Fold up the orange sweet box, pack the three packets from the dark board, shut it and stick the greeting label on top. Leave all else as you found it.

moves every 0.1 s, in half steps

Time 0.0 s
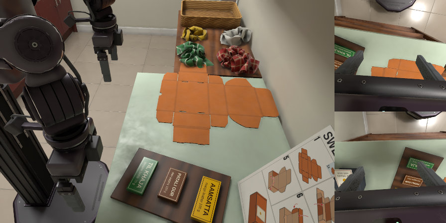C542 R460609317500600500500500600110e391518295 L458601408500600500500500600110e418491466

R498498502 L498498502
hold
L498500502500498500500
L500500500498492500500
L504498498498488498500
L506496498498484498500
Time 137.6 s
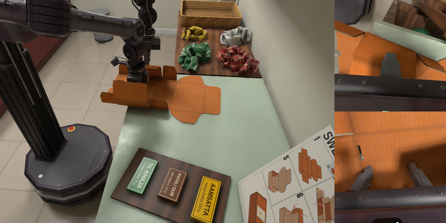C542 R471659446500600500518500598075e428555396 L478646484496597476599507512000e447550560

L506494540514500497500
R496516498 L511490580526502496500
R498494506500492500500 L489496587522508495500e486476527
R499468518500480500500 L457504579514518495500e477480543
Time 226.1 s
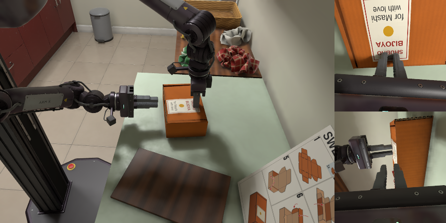C542 R493636411599507508493600500014e396588353 L527641414503600500507499600012e464540441

hold
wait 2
R502500500
R502500502
hold
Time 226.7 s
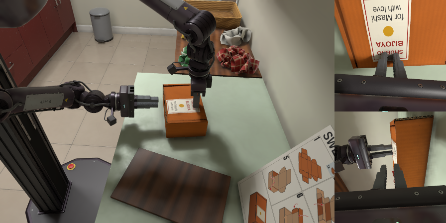C542 R493636412599507508493600500014e396588353 L527641414503600500507499600012e464540441

hold
hold
R467494488498500502536 L496494502
R440484473498500504500 L492482502
R453476457500500508500 L470484500
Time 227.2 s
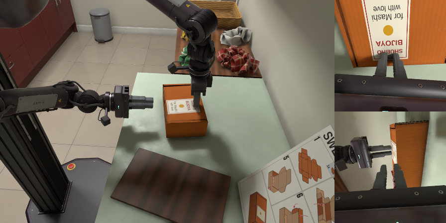C542 R487635409599509508491600499014e391587348 L527639414503600501507499600012e466538446

R483472443499500510500 L444496497e513508585
R496472436499500512500 L438502498e502520570
R502468424499502516500e499474410 L458506498
R502462406499502520500 L480510499
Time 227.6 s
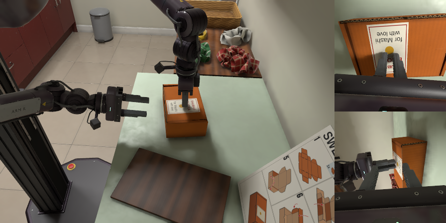C542 R485630397598518507482598499050e388582329 L517639413504600500507499600012e468540461

R504456396499500520500 L494512498
R502454396497500520500 L498512500
R500468428499500514500 L498508500
R500486474500500506500
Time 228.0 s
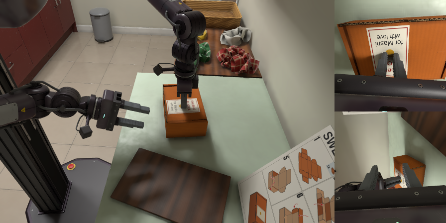C542 R486620373594534507466594497050e388570308 L516641413503600501507499600011e467541461

L498498502498500500500
L496482502
L468482500
L426496496
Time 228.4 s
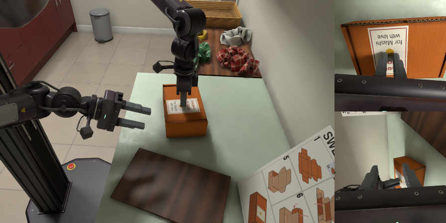C542 R487620373594534507466594497050e388570307 L516639413503600500507500600012e468540465

L430508496
L468512500
L494512502
L500512500
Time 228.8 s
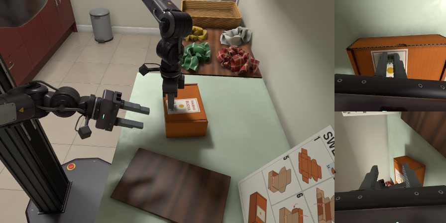C542 R486620373594534507466594497050e388570307 L505641412504600500507500600012e467543469

L500510500
L500508502500500500530
L500498502
L500482502
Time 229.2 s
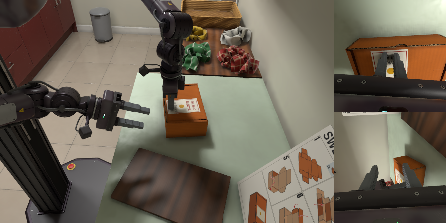C542 R486620373594534507466594497050e388570307 L505641412503600500507499600012e467543469

L528478504
L566488506
L576498506e506480432
L564500506e502482428
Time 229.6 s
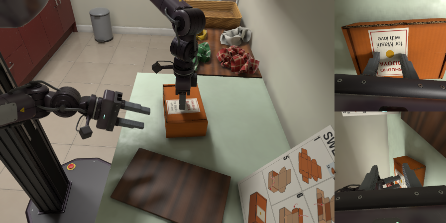C542 R486620373594534507466594497050e388570307 L516639413503600500507500600042e468540461

L558500507e493488418
L544502505e485496417
L522502503e485502443
L502506504
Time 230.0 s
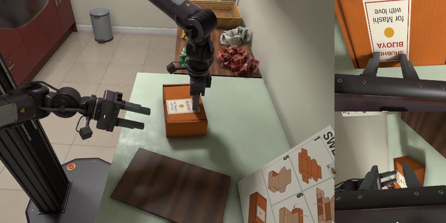C542 R486620373594534507466594498050e388570307 L527640413503600500507500600042e466538446

L494512504
L494510504
hold
L494504504
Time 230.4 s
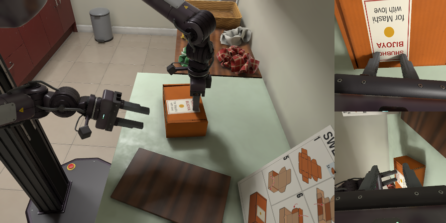C542 R486620373594534507466594498050e388570307 L527641413504600500507499600042e464539443

L494488504
L478484503
L450492501
L432500498
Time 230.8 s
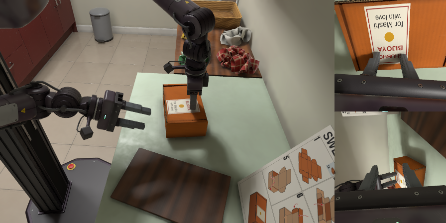C542 R487620373594534507466594498050e388570307 L522639413503600500507499600042e468537456

L450504499
L478510499
L496512498
L500512500
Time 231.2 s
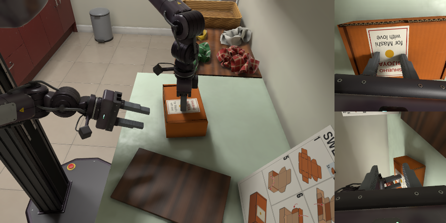C542 R486620373594534507466594497050e388570307 L516641413503600501507499600042e468539461

hold
hold
L498494502
R500500502 L494482502
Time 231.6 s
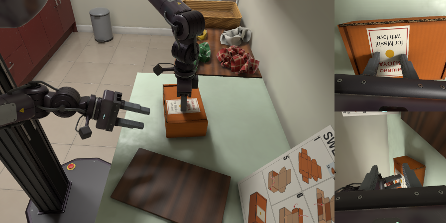C542 R486620373594534507466594497050e388570307 L516641413503600500507499600042e468539461

L460484498
L424500496
L436510500
L474510502
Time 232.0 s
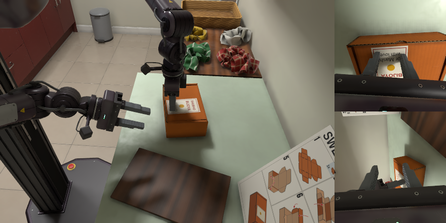C542 R486620373594534507466594497050e388570307 L505640412504600500507499600042e468540469

L496512500
L500512500
L500508500
L500506502
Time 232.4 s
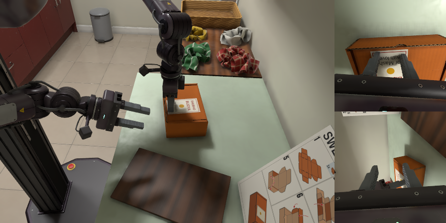C542 R486620373594534507466594497050e388570307 L505642412503600500507499600042e468540468

L500488502
L500466502
L500438504e511462519
L497424512498502500500e512452531
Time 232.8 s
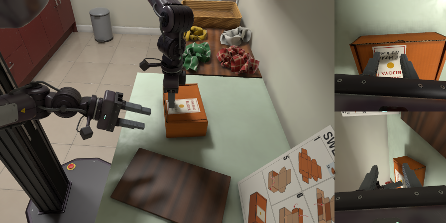C542 R487620373594534507466594498050e388570307 L505635412503600500507500600042e469536471

L496430542496510500500
L500446576492518498500
L504458598490522499500
L504464606488524501500
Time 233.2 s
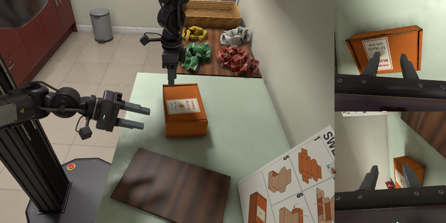C542 R486620373594534507466594497050e388570307 L506622426504600495518504598042e467529490

L502468604488526501500e462472596
L502466600490526499500e459470585
L502466600490526499500e453472579
L502468596490524499500e454474567
